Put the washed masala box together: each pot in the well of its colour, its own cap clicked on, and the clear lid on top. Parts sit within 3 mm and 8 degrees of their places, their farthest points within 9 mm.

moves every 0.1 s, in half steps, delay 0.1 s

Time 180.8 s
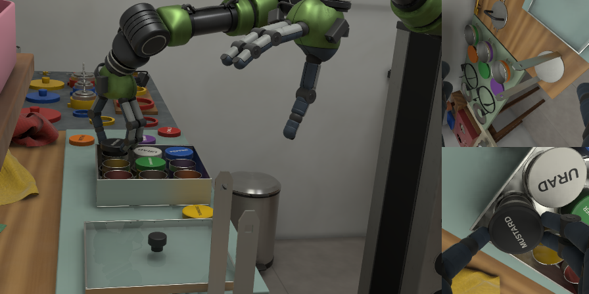C517 R455594545502600499583498445050t500466645i512534646m488533646e536517586 L518543445445572457557569544126t500575645i512426647m488426647e603517511

hold
hold
hold
R503500499t500511498i500492499m500492499
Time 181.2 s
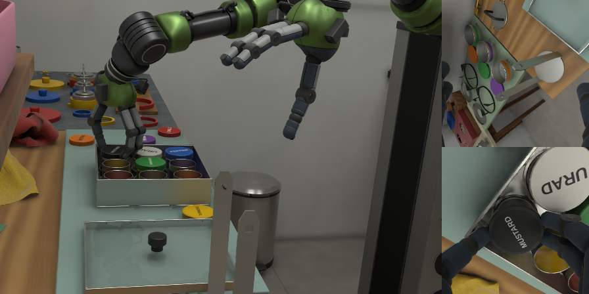C517 R455597545502600499583498445050t500466645i512534646m488533646e536517585 L518543445445572457557569544126t500575645i512426647m488426647e603517511

R505500498t500504500i500497500m500497500
Rt500499500i500501500m500501500
R504496500t500498500i500502500m500502500
R502490501t500498500i500502500m500502500
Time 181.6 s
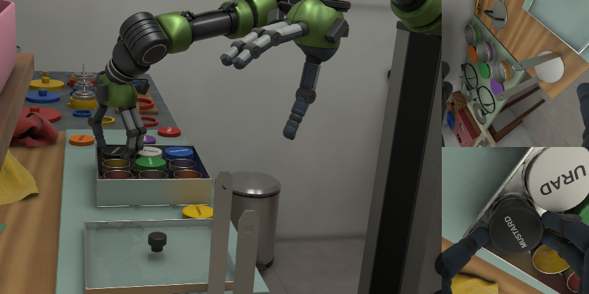C517 R455597545502600499583498444053t500464645i512535647m488534647e536517585 L518543445445572457557569544126t500575645i512426647m488426647e603517511

R502482501
R502468501
R500458504500502500500
R489466524500504500500m500501500
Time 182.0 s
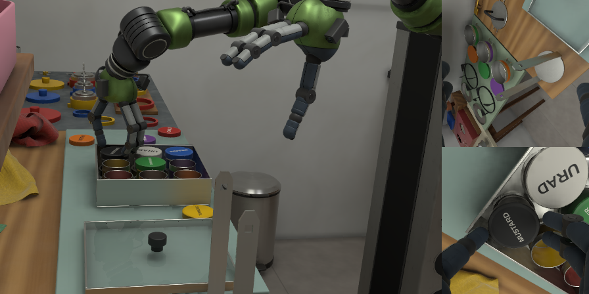C517 R455592545502600499583498444056t500463645i512536647m488536647e537518586 L518543445445572457557569544126t500575645i512426647m488426647e603517511

R477480547500508500500
R459494578500512500500t500499500i500501500
R446500603502518501500m500501500
R437502618502522501500
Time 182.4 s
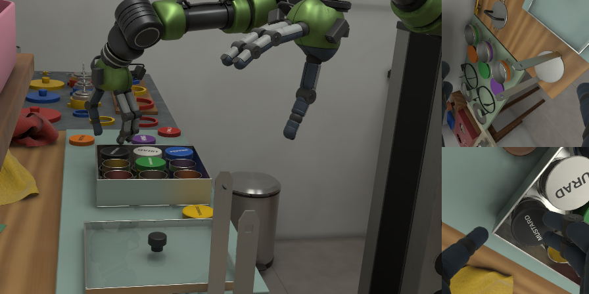C517 R451590553502600499580498441056t500463645i512536647m488536647e536518588 L518543445445572457557569544126t500575645i512426647m488426647e603517511

R436504625501524503500
R435504626501524503500
R435504626501524503500
R433502625502524501500
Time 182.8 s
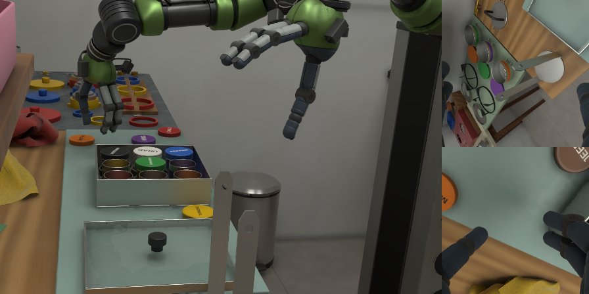C517 R439591575501600499571499429057t500462645i512537646m488537647e530517592 L518543445445572457557569544126t500575645i512426647m488426647e603517511

R435502622500522500500
R444502606500518500500
R458502584500514500500
R474500552
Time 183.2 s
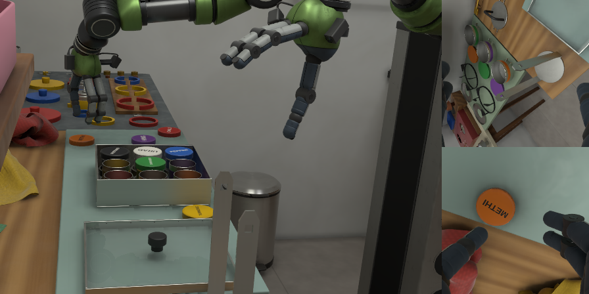C517 R429592593501600498563498422057t500462645i512537646m488537647e522514595 L518543445445572457557569544126t500575645i512426647m488426647e603517511

R490498526502504501500
hold
hold
R502498501
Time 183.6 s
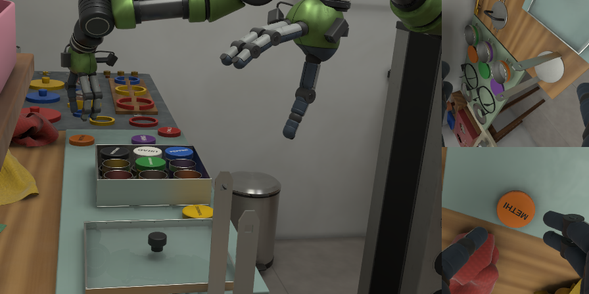C517 R428592596501600499561499421057t500462645i512537646m488537647e521513596 L518543445445572457557569544126t500575645i512426647m488426647e603517511

hold
R502510501t500497500i500503500m500503500
R503532499
R503554499
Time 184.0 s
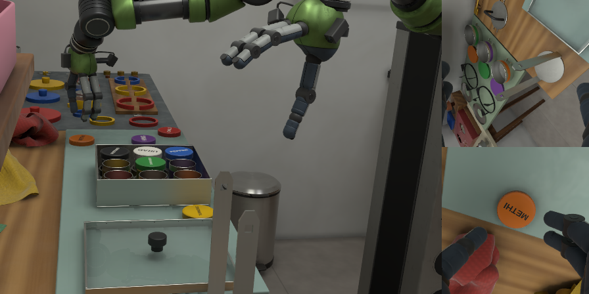C517 R428594597501600499561499421061t500460645i512538646m488538647e520513596 L518543445445572457557569544126t500575645i512426647m488426647e603517511

R503570499
R501570498i500501500m500501500
R501560498
R502542501
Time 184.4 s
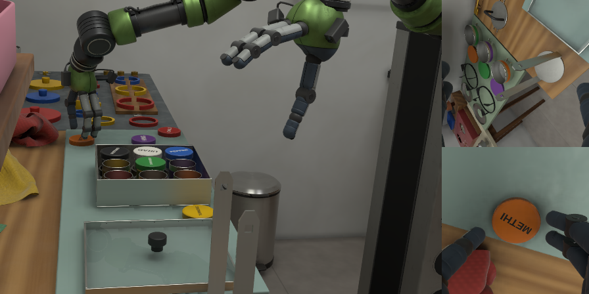C517 R428605596501600499561499421063t500459645i512540646m488540647e515510595 L518543445445572457557569544126t500575645i512426647m488426647e603517511

hold
R502508501
hold
hold
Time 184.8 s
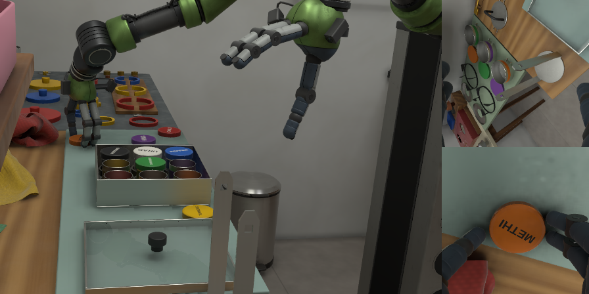C517 R428607596501600499561499421063t500460645i512540646m488540647e513509595 L518543445445572457557569544126t500575645i512426647m488426647e603517511

Rt500499501
Rt500504500i500496500m500496500
Rt500505500i500495500m500495500
Ri500495500m500495500
Rt500505500i500495500m500495500
Rt500505500i500495500m500495500
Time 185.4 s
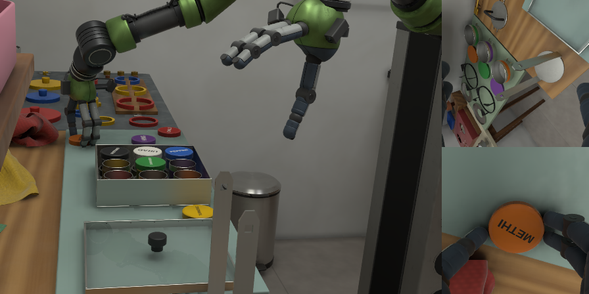C517 R427607596501600499561499421055t500463645i512535646m488535647e513509595 L518543445445572457557569544126t500575645i512426647m488426647e603517511

Ri500495500m500495500
Rt500499500i500501500m500499500
Rt500505499i500496499m500497499
Rt500511498i500492499m500493499
Rt500516497i500489498m500489498
R504498500i500489498
R504480500i500488498m500489498
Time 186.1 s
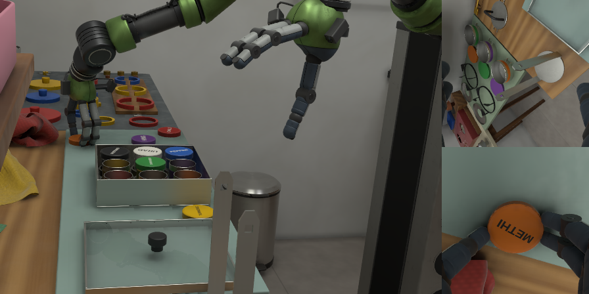C517 R427607596501600499561499421051t500466645i512534646m488533646e513509595 L518543445445572457557569544126t500575645i512426647m488426647e603517511

R506456497500504500500
R512434491500514500500
R520426481500528500500
R531436469500540500500
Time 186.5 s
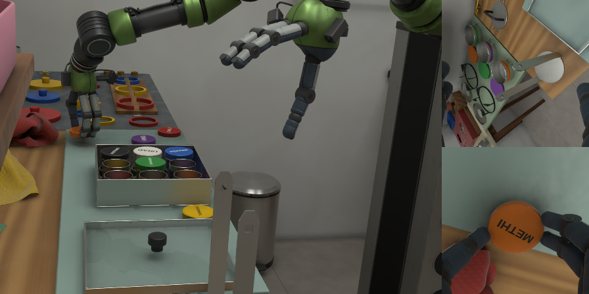C517 R429599595501600499556499417050t500466645i512534646m488533646e518512595 L518543445445572457557569544126t500575645i512426647m488426647e603517511

R538450459500546500500
R541468454500550500500
R543480451498550499500
R545490452498550499500
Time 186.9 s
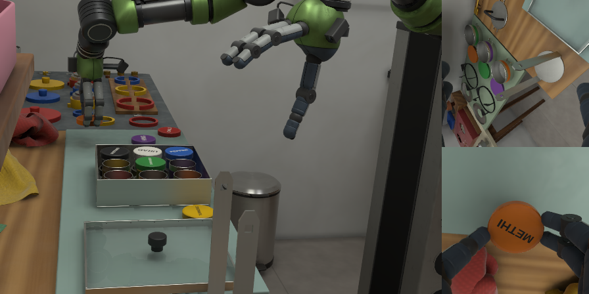C517 R435593588500600499532499405050t500466645i512534646m488533646e521513593 L518543445445572457557569544126t500575645i512426647m488426647e603517511

R545494452498550499500
R545496452501550498500
R544498453501550498500
R544498453501550498500
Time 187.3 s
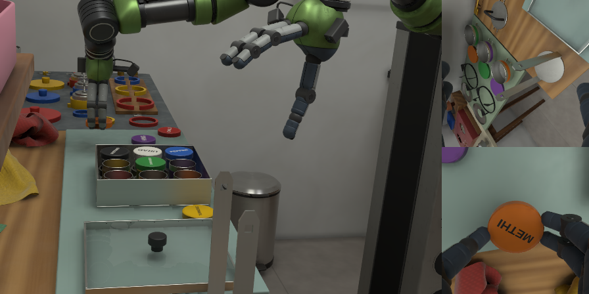C517 R441592581500600499508499400050t500466645i512534646m488533646e522513591 L518543445445572457557569544126t500575645i512426647m488426647e603517511

R544498453498550499500
R541496454498550499500
R541496454498550499500
R537496454497550501500
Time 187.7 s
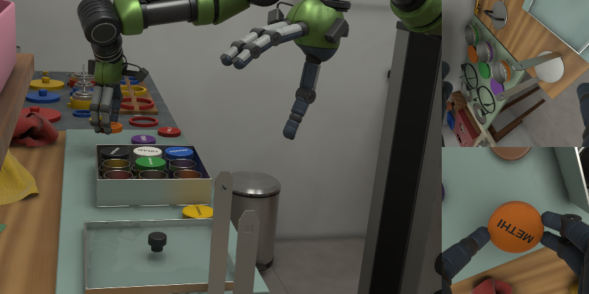C517 R448592572499600499476499403050t500466645i512534646m488533646e522513587 L518543445445572457557569544126t500575645i512426647m488426647e603517511

R535496453497550501500
R530496450495550504500
R523494446493550508500
R516492442490548510500
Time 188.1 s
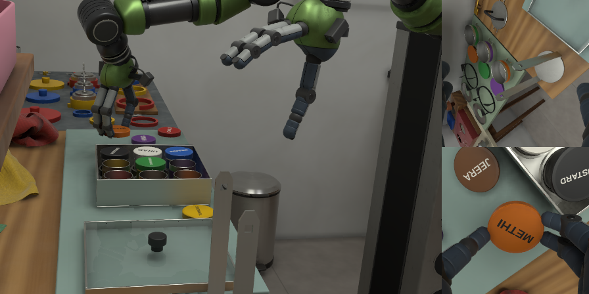C517 R453592565497600498453497412050t500466645i512534646m488533646e522513586 L518543445445572457557569544126t500575645i512426647m488426647e603517511

R509490441486546513500
R507490442486546513500
R509490443486546513500
R513492448486548508500
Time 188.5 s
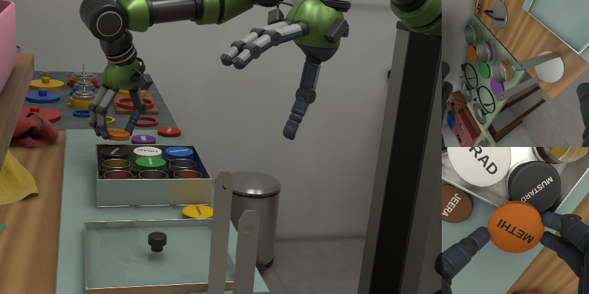C517 R454590554487599493430486430050t500466645i512534646m488533646e523513584 L518543445445572457557569544126t500575645i512426647m488426647e603517511

R518492451485548506500
R523494453487548502500
R530496455488548500500
R535498458490550497500
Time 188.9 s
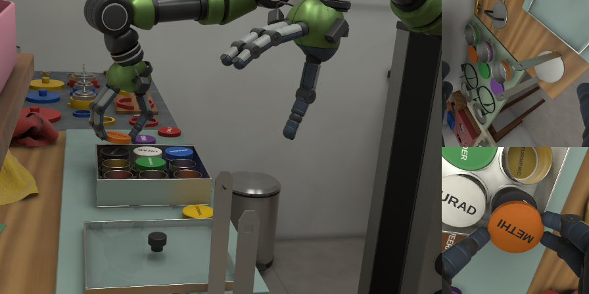C517 R457589546482598490414480453050t500466645i512534646m488533646e526514584 L518543445445572457557569544126t500575645i512426647m488426647e603517511

R542498461492550493500
R549500465494550490500
R554500468496548486500
R561502472500548484500
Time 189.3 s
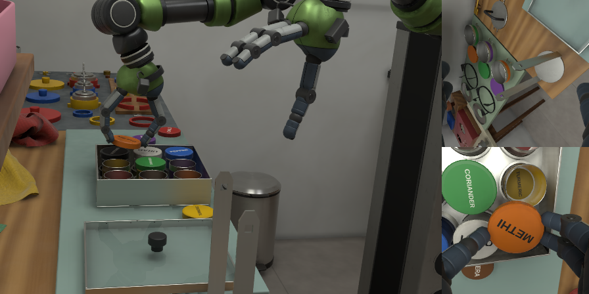C517 R463589540483598492405482476050t500466645i512534646m488533646e528515584 L518543445445572457557569544126t500575645i512426647m488426647e603517511

R567504473503546481500
R574504474504546480500
R576504473504546480500
R574502470504546484500
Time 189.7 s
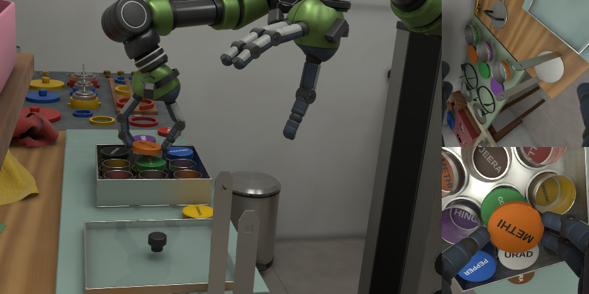C517 R475590535493600497400493505050t500466645i512534646m488533646e532516585 L518543445445572457557569544126t500575645i512426647m488426647e603517511

R569500465505548487500
R562498459502548492500
R557498454501550494500
R552498451499550497500
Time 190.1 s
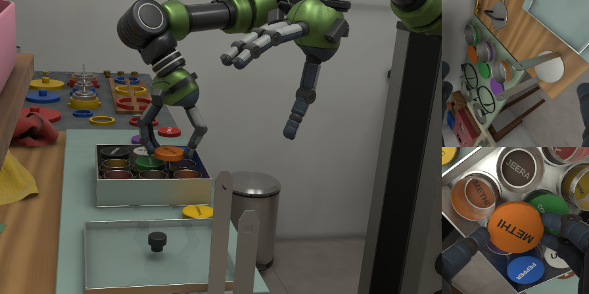C517 R485590528498600501405498532050t500466645i512534646m488533646e537517586 L518543445445572457557569544126t500575645i512426647m488426647e603517511

R549498452498548499500
R541498459498538499500
R531496469498528499500
R519498483498516499500
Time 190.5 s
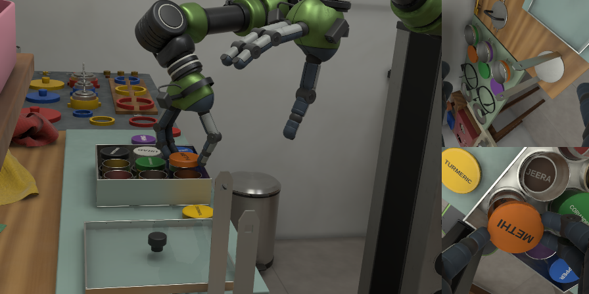C517 R492590521499600501414498551050t500466645i512534646m488533646e540518587 L518543445445572457557569544126t500575645i512426647m488426647e603517511

R509498491
hold
hold
hold
hold
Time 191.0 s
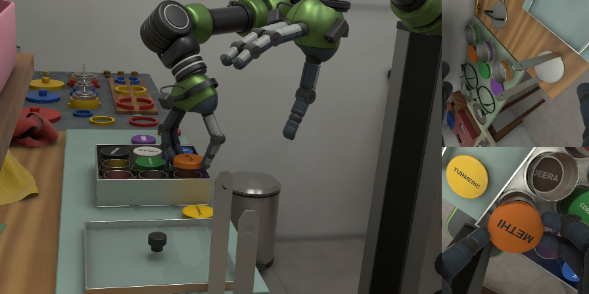C517 R493590520499600500417499556050t500466645i512534646m488533646e541519587 L518543445445572457557569544126t500575645i512426647m488426647e603517511

hold
hold
R501498503
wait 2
R500516504502500501500
R499530506
R499536506
R500532504
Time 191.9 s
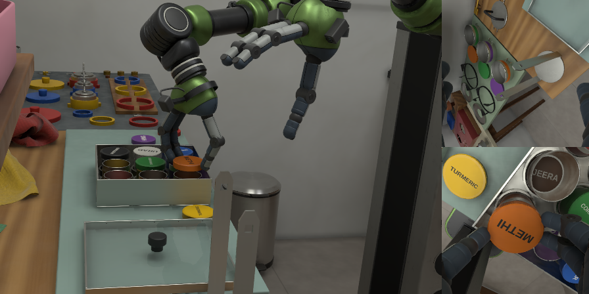C517 R493593520499600501417498556050t500466645i512534646m488533646e541518586 L518543445445572457557569544126t500575645i512426647m488426647e603517511

R502522501
hold
hold
R502500501
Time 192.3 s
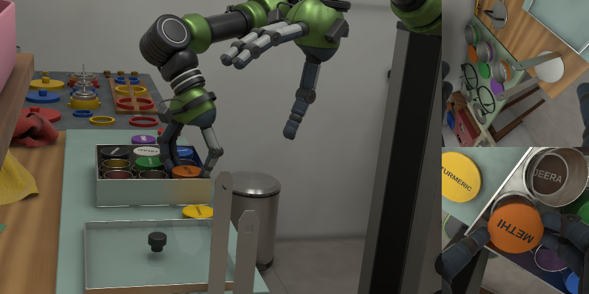C517 R493596520499600501417498556050t500466645i512534646m488533646e540518586 L518543445445572457557569544126t500575645i512426647m488426647e603517511

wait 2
R501498503t500507499i500494499m500494499
R498498504t500501500i500499500m500499500
Rt500499500i500502500m500502500
Rt500498500i500503500m500503500
R501492503i500502500m500502500
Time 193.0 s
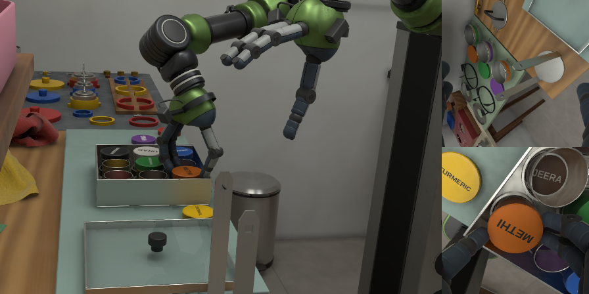C517 R492596521499600501417498556054t500464645i512535646m488534646e540518586 L518543445445572457557569544126t500575645i512426647m488426647e603517511

R502482501
R502466501t500499500
R502458505500502500500
R495464522500504500500m500501500
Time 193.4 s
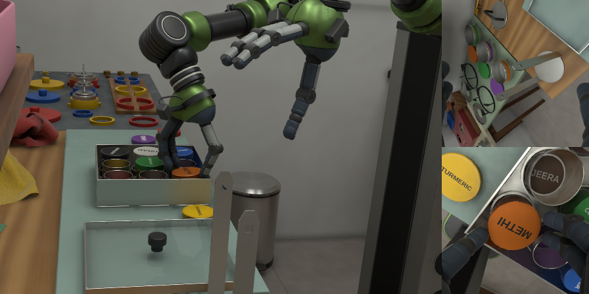C517 R492593521499600501417498556056t500463645i512537646m488535646e541519587 L518543445445572457557569544126t500575645i512426647m488426647e603517511

R487480545500508500500
R474492577500514500500
R465500602500518500500m500501500
R458502618500522500500
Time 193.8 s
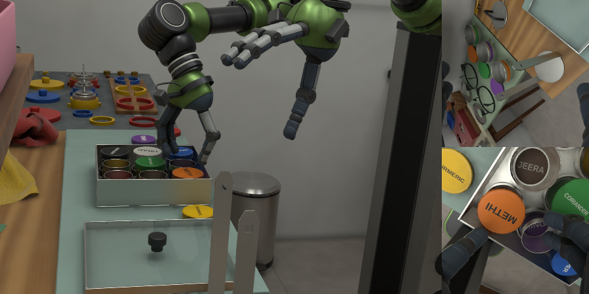C517 R490590528499600501420499560056t500463645i512537646m488536646e544520592 L518543445445572457557569544126t500575645i512426647m488426647e603517511

R456502626500526500500
R455502628500528500500
R456502629500528500500
R456502629500528500500
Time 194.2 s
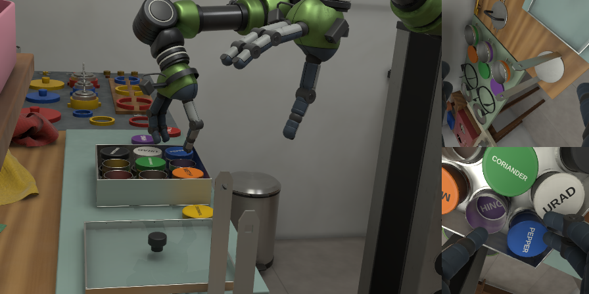C517 R482590548500600500429499571057t500463645i512537646m488536646e548521598 L518543445445572457557569544126t500575645i512426647m488426647e603517511

R456502629502528501500
R455502628502528501500
R455502628502528501500
R456504629502528501500
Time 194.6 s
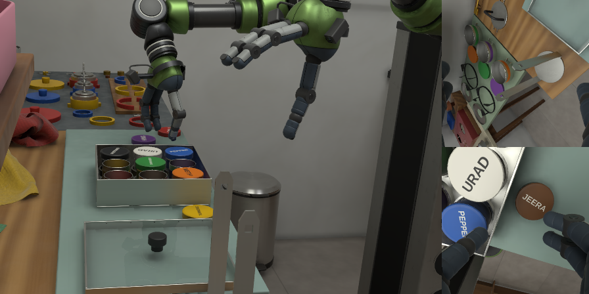C517 R475591569500600500441500581057t500463645i512537646m488536646e548521600 L518543445445572457557569544126t500575645i512426647m488426647e603517511

R455502628502526501500
R456502626502526501500
R459502621502524501500
R465502604502520501500
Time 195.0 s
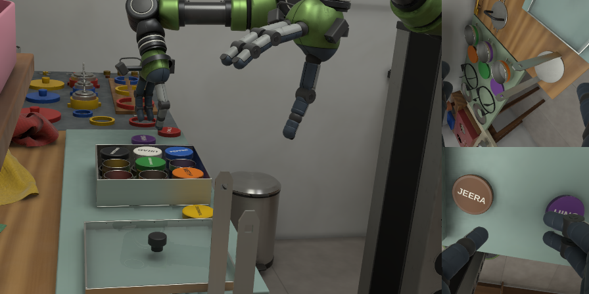C517 R467591590500600500454500589057t500463645i512537646m488536646e544520603 L518543445445572457557569544126t500575645i512426647m488426647e603517511

R474500581502514501500
R485500549
R494498524
hold
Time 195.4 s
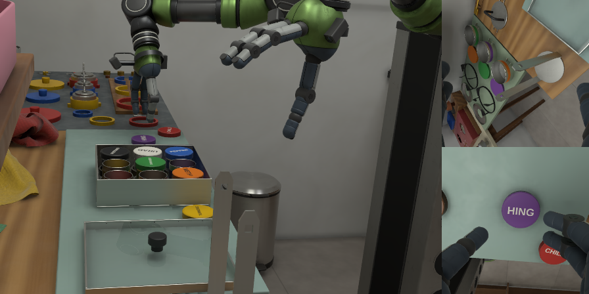C517 R463592603500600500461500592057t500463645i512537646m488536646e540520605 L518543445445572457557569544126t500575645i512426647m488426647e603517511

hold
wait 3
R501500498
hold
hold
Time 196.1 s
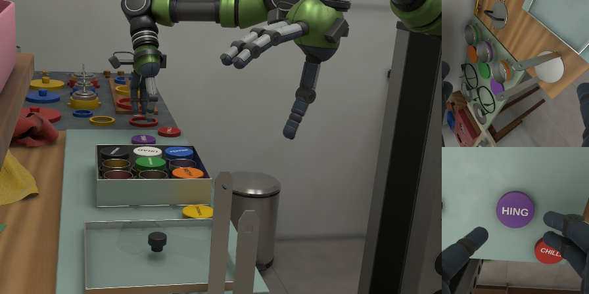C517 R463592603499600501461499592057t500463645i512537646m488536646e540520605 L518543445445572457557569544126t500575645i512426647m488426647e603517511

hold
R503520499t500496500i500503500m500504500
R505542498501500498500
R504564500
R503574499
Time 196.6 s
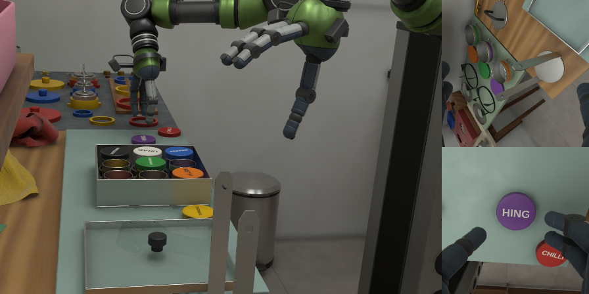C517 R463596603500600501461499592062t500460645i512539646m488539646e539519605 L518543445445572457557569544126t500575645i512426647m488426647e603517511

R502568501
R502554501
R502532501
hold
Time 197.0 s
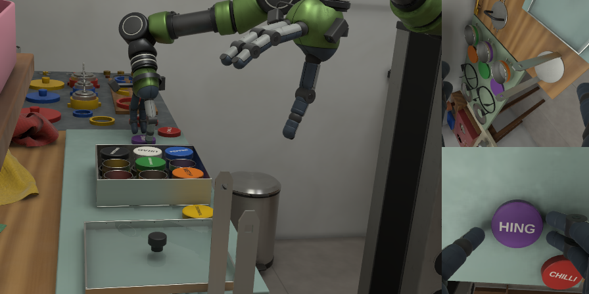C517 R463607603501600501461499592063t500459645i512539646m488540646e535518606 L518543445445572457557569544126t500575645i512426647m488426647e603517511

hold
hold
Rt500500501
hold
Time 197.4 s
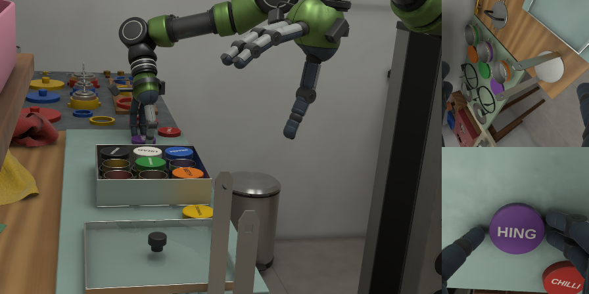C517 R463607603500600501461499592063t500459645i512539646m488540646e535518606 L518543445445572457557569544126t500575645i512426647m488426647e603517511

Rt500505500i500495500m500495500
Rt500505500
Ri500495500m500495500
Rt500505500i500495500m500495500
Ri500495500m500495500
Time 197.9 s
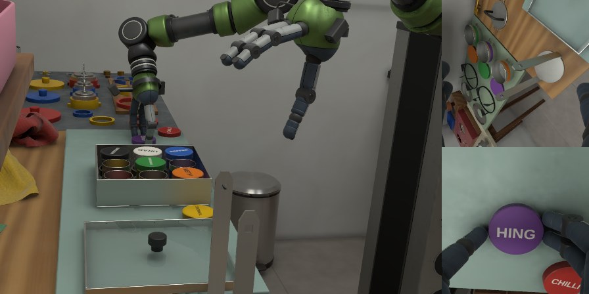C517 R463607603500600501461499592055t500462645i512534646m488535646e535518606 L518543445445572457557569544126t500575645i512426647m488426647e603517511

Rt500505500i500495500m500495500
Rt500501500i500499500m500499500
Rt500507499i500497499m500496499
R504502500t500512498i500493499m500492499
Rt500516497i500490498m500490498
R504488500m500490498
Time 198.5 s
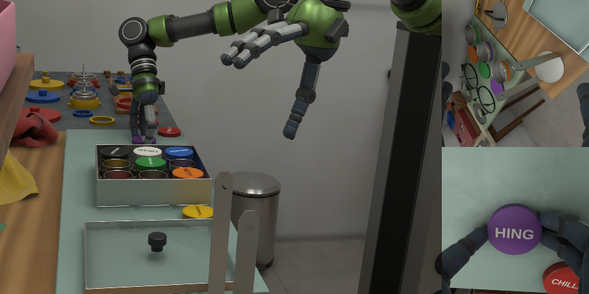C517 R463607603500600501461499592051t500464645i512532646m488533646e535518606 L518543445445572457557569544126t500575645i512426647m488426647e603517511

R505464498i500488498m500488498
R509436484502496501500
R518414460501490503500
R533418427502482501500
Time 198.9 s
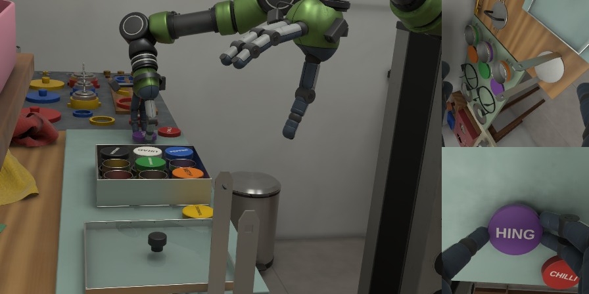C517 R464601602500600501461499592050t500465645i512532646m488533646e540520605 L518543445445572457557569544126t500575645i512426647m488426647e603517511

R543440398500476500500
R551466378500472500500
R554482368498468499500
R555490366497468501500
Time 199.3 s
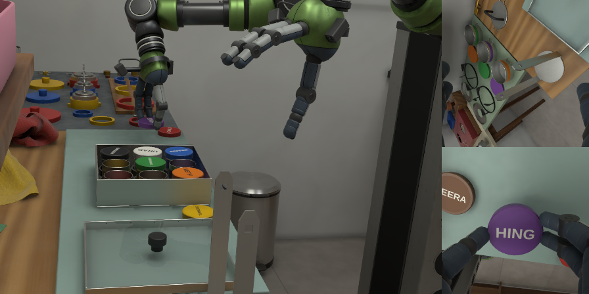C517 R470592585499600502449498586050t500465645i512532646m488533646e547521601 L518543445445572457557569544126t500575645i512426647m488426647e603517511

R555492366497466501500
R557494367498468499500
R558494365498468499500
R558494365498468499500
